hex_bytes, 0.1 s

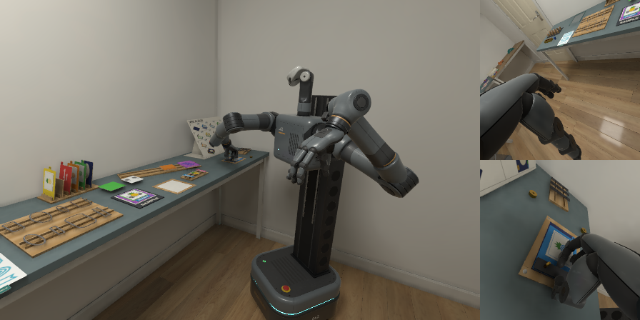R -49 452 1590, 2 100 -3, 64 1 77, 6, tips 17 30 108, 25 60 109, 6 44 66, -13 41 59. L 203 211 633, 0 100 0, 91 0 41, 96, tips 17 13 122, 29 -106 123, 6 -107 125, -18 -107 121. Base. Camera 1257, 1 27 96, 100 -3 0

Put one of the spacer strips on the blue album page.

800800800800800800F747FC7E48147FF81B80F800800800800800800800800800800800800000800800800800800800800800800800800800800800800
